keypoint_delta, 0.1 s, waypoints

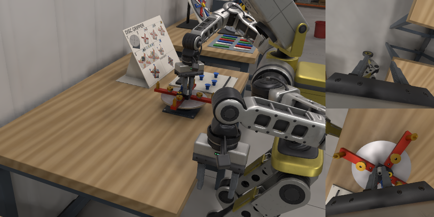R 131 566 1285, 0 100 -1, -92 0 -39, 13. L 145 501 600, 0 100 0, -93 0 37, 61. Base. Camera 662, 2 45 89, 100 -5 0

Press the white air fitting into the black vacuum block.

R500500498510500508490500499 L500500500496499502504499497 B500500500
